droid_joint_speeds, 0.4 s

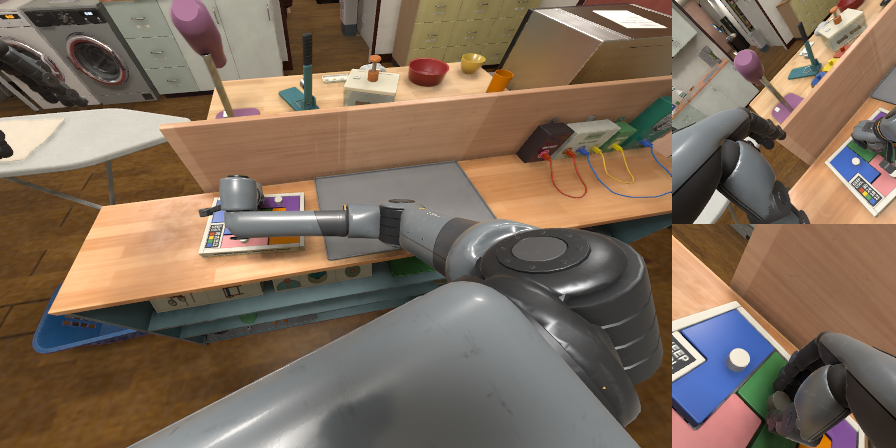R joints 44 19 -61 88 10 -83 78, 602 24 45, 1 -1 -100, 99 -16 1, 21, tips 17 26 123, 25 63 125, 6 63 125, -14 43 57. L joints 53 65 -11 115 82 -96 20, 552 222 423, 1 0 -100, -86 51 -1, 96, tips 17 13 122, 29 -106 123, 6 -107 125, -18 -107 121. Torso joints 678. Camera 115 -30 601, 50 -23 -83, -42 -91 0

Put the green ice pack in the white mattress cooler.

[0.08, 0.03, 0.13, 0.26, 0.09, -0.29, -0.07, 0.66, 0.000, -0.012, 0.002, 0.003, 0.019, 0.000, 0.000, 0.022, 0.000, 0.000, -0.006, 0.021, -0.01, 0.00, 0.00, 0.00, 0.00, 0.00, 0.00, 0.00, 0.000, 0.000, 0.000, 0.000, 0.000, 0.000, 0.000, 0.000, 0.000, 0.000, 0.000, 0.000, 0.001]
